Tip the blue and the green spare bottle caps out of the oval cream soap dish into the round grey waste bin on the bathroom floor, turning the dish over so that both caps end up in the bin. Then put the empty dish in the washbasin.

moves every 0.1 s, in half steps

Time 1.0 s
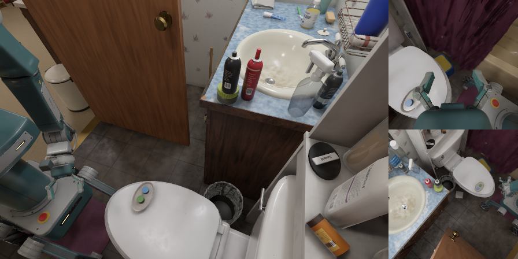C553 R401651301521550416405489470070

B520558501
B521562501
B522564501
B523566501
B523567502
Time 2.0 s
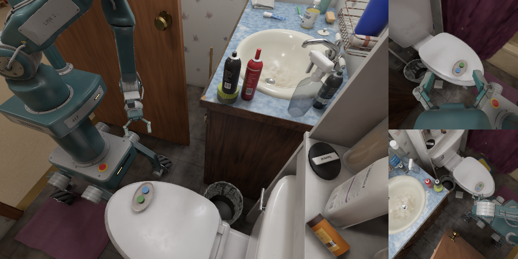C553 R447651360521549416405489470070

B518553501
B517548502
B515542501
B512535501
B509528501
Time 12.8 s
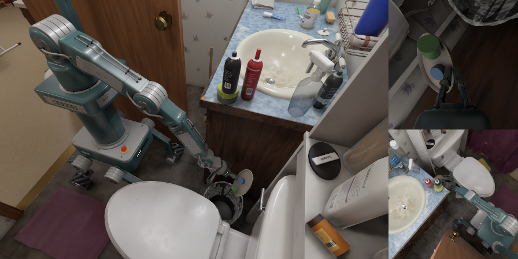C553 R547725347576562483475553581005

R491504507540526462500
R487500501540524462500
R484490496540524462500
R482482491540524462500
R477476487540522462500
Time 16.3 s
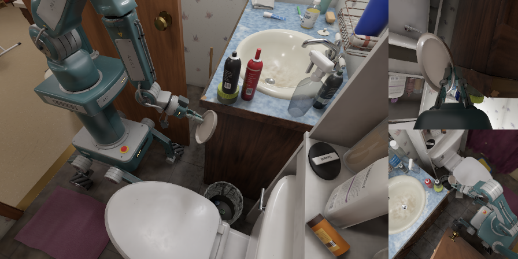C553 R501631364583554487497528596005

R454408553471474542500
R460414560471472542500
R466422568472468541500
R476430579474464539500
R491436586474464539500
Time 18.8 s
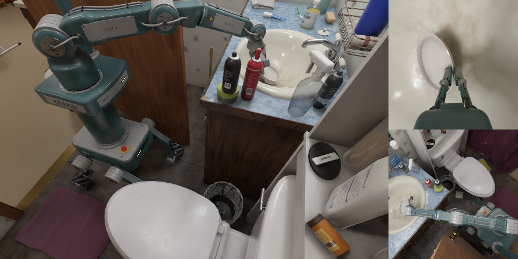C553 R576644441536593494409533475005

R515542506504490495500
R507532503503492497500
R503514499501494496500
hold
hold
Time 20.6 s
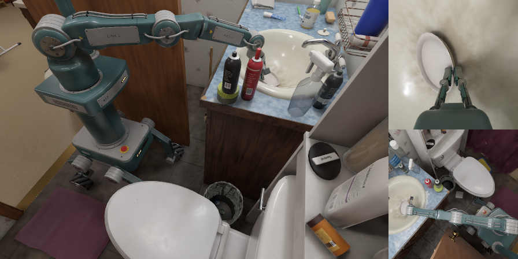C553 R578651441538593498411535471005

R496494499
hold
hold
hold
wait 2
R496496499500500500515
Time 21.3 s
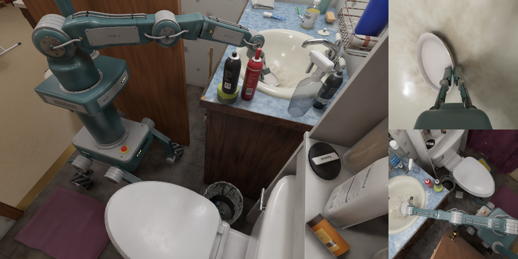C553 R578651441538593497411535470005

hold
hold
hold
R496494500
R492482499
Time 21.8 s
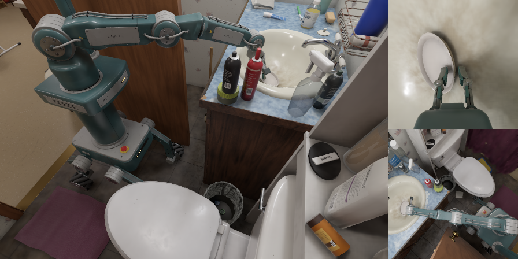C553 R578651441537593497411535470020

R485466501500500500514
R477440500
R470418501500500500538
R468400501
R466396500500500500522
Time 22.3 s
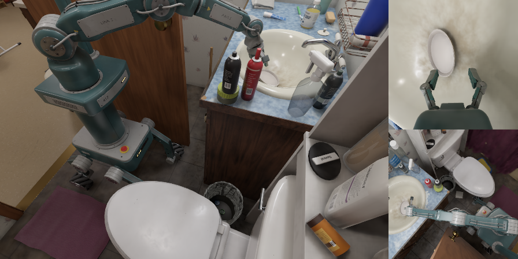C553 R572635442538593497411535470060

R468396501
R472404500
R480424501
R487448499
R492474499
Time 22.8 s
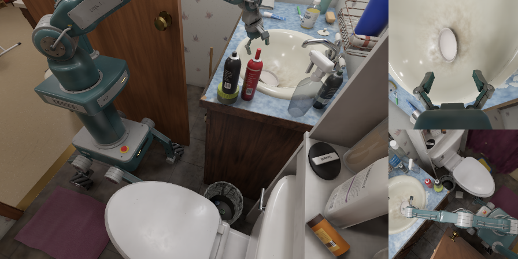C553 R566613442538593497411535470070

R496488499
hold
hold
hold
hold
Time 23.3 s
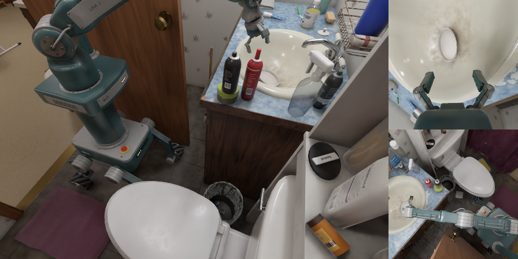C553 R565612442537593497411535470070

hold
hold
hold
hold
hold
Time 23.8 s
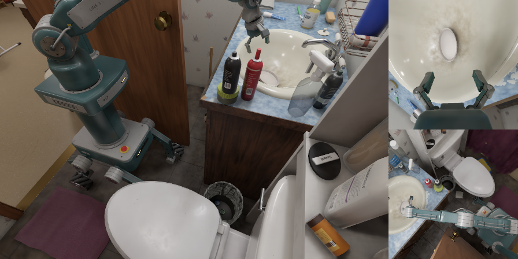C553 R565612442537593497411535470070

done
